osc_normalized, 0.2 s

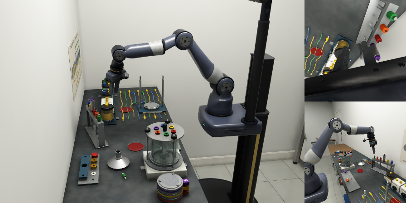R 679 24 1129, 16 -14 -98, 65 76 0, 30. Base. Camera 673 1534 1713, -12 -91 -39, -99 13 0

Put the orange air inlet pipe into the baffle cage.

[0.184, 0.097, -0.037, -0.030, -0.060, 0.462, 0.45, 0.000, 0.000, 0.000]
